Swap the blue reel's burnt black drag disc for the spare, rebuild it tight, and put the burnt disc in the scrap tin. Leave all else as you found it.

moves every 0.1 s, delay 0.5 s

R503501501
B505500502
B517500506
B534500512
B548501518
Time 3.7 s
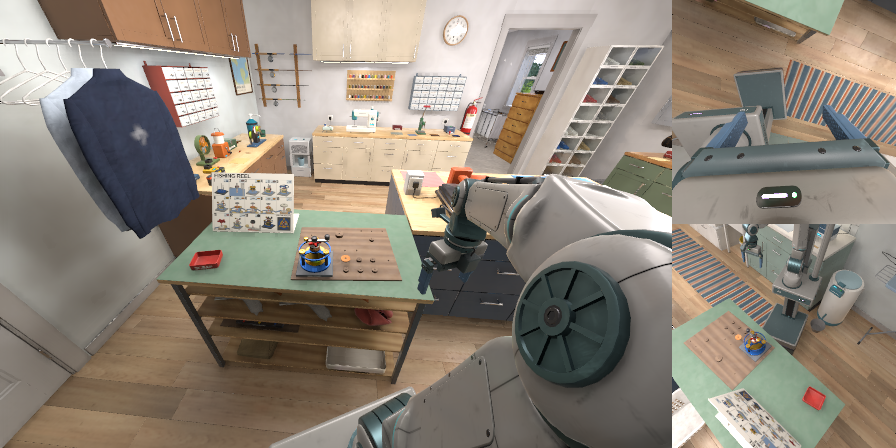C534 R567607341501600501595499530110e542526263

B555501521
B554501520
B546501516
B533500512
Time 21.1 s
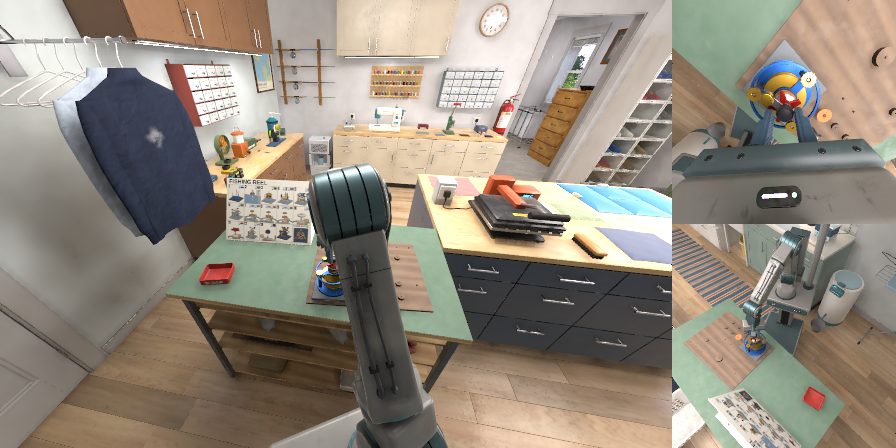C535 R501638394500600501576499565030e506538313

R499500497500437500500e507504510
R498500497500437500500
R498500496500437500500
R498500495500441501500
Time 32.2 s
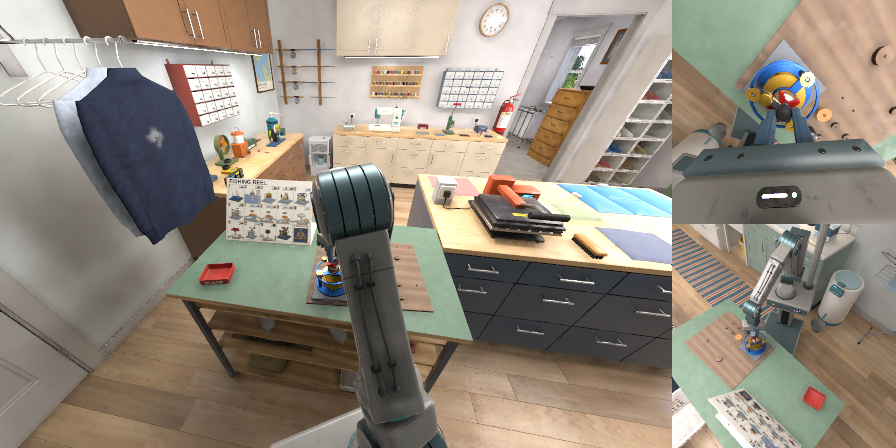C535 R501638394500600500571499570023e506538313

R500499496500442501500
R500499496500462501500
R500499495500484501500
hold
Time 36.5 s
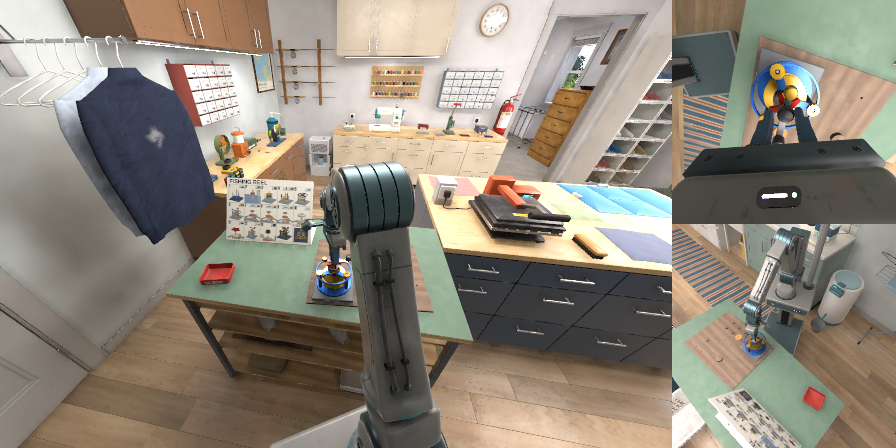C535 R501637394500600501482499598030e513537314

R501500499500511500470
R501500499500478500500
R500500499500453500500
R500500499500440501500e507504511
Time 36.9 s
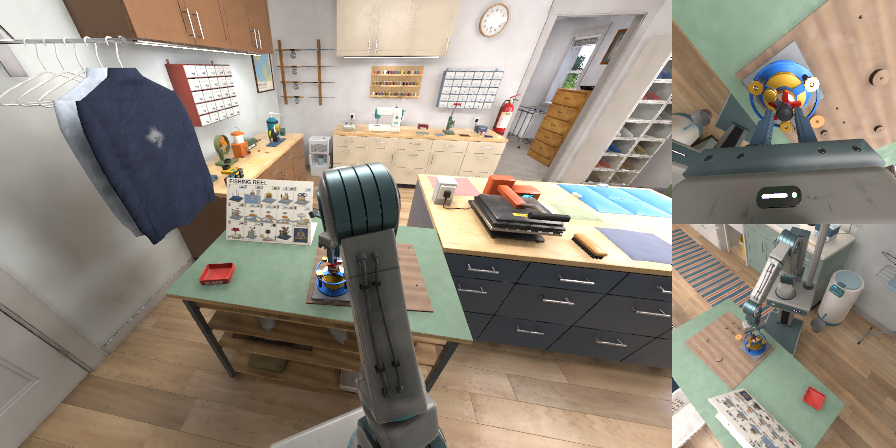C535 R501637394500600501555499583030e508537313

R500500498500438501500
R500500498500438500500
R500500497500438500500
R499499497500438500500
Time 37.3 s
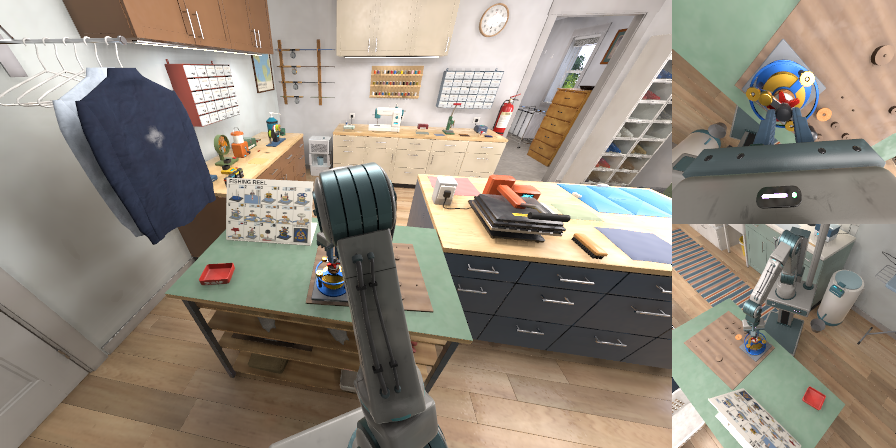C535 R501637394501600501572499570024e507538313

R499499496500442500500
R499499496500462500500
R500499495500484501500
hold
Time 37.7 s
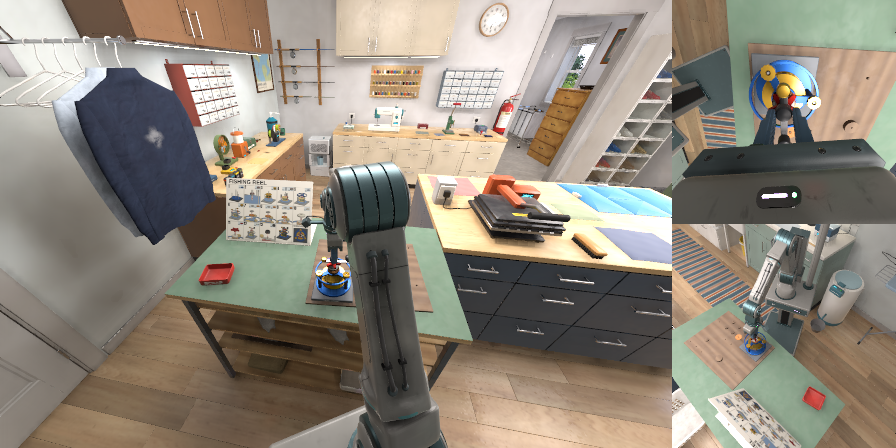C535 R501638394500600501484499599024e511537314

hold
R501500498500500500500
hold
hold
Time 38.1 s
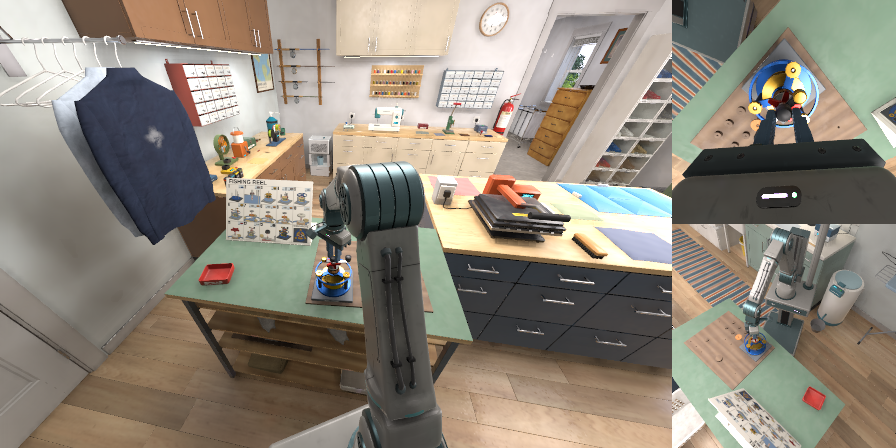C535 R501638394501600501427500568024e516537314

hold
R501500498500500500500
hold
hold
hold
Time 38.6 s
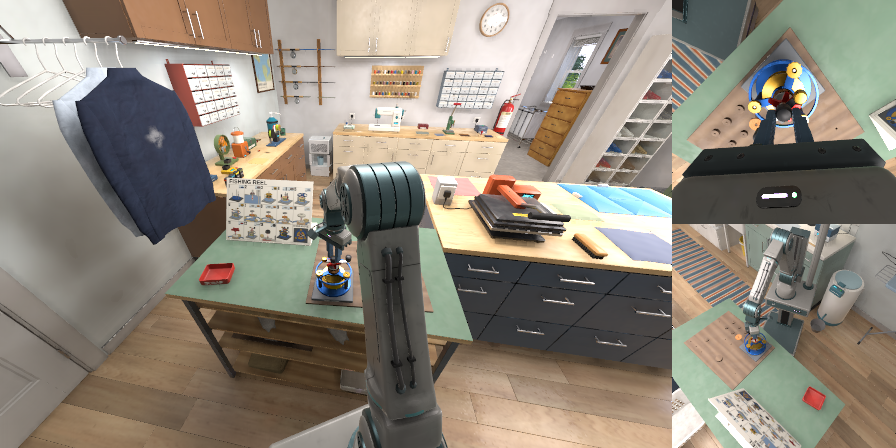C535 R501638395501600501426500567024e516537315

R501500498500505500514
R501500497499526501506
R500500495499548501500
R500500496499559500500
R500500498500561500500
R501501499500562500500
R501501499500562500500
